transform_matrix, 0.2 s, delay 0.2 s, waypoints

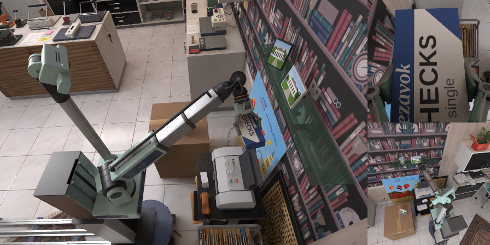R 705 114 1366, 20 -69 -70, -98 -14 -14, 79. Base. Camera 490 -423 2116, -7 63 -77, 100 0 -10
matrix: -0.001 -0.981 0.196 0.705 -0.712 -0.137 -0.689 0.114 0.702 -0.140 -0.698 1.366; gripper: 0.079
base: 0.000 0.000 0.000

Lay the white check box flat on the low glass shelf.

matrix: 0.002 -0.977 0.215 0.738 -0.712 -0.152 -0.685 0.068 0.702 -0.151 -0.696 1.411; gripper: 0.077
base: -0.001 0.000 0.000
